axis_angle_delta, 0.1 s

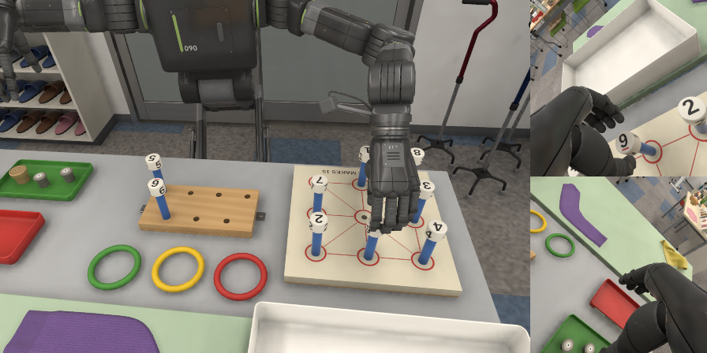R 410 -334 303, 0 0 -100, 100 0 0, 96, tips 15 -12 123, 21 106 124, 4 106 125, -13 107 122, -28 104 102. L 679 352 159, 0 0 -100, -100 5 0, 45, tips 14 -17 124, 21 -77 126, 4 -78 125, -12 -78 122, -27 -80 109. Camera 1120 171 661, -74 -2 -68, 1 100 -4

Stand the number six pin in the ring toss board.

right position: 0.0 0.0 0.0; rotation: 0.15 -0.99 -0.03 0.1
left position: -1.4 -4.5 1.5; rotation: 0.03 0.11 0.99 0.5; gripper: 4.5; thumb: 0.0 0.0 0.0; index: 0.0 0.0 0.0; middle: 0.0 0.0 0.0; ring: 0.0 0.0 0.0; little: 0.0 0.0 0.0
